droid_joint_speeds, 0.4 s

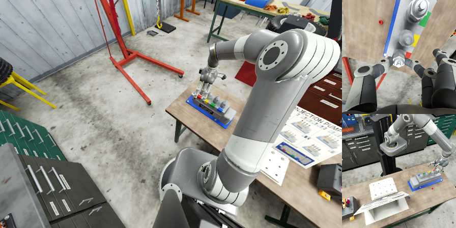R joints 1 34 22 94 -32 64 -167, 617 154 184, 0 0 -100, -100 8 0, 24, tips 0 -25 175, 30 95 176, 0 22 177, -30 95 176. Torso joints 818. Base. Camera 1 179 820, 46 17 -87, 35 -94 0

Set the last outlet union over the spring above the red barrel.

[-0.22, -0.04, -0.30, 0.00, 0.23, -0.03, 1.43, 0.94, 0.000, 0.000, 0.000, 0.000, 0.000, 0.000, 0.000, 0.000, 0.000, 0.000, 0.000, 0.000, 0.000, 0.000, 0.000, 0.000]
